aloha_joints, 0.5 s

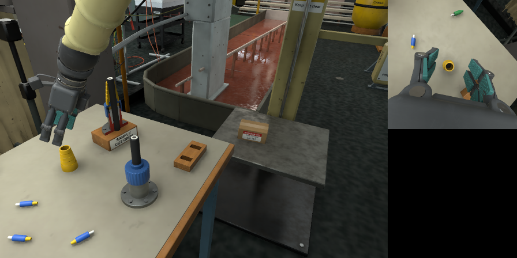R joints 117 0 1 67 29 -36 111, 1008 -138 131, 28 30 -91, 74 -67 1, 69. Torso joints 675. Camera 346 19 513, 60 -60 -53, -69 -72 4
[2.037, -0.008, 0.020, 1.167, 0.507, -0.625, 1.944, 0.61, 0.675]

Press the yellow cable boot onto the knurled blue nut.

[2.023, 0.001, 0.034, 1.166, 0.512, -0.605, 1.925, 0.61, 0.675]
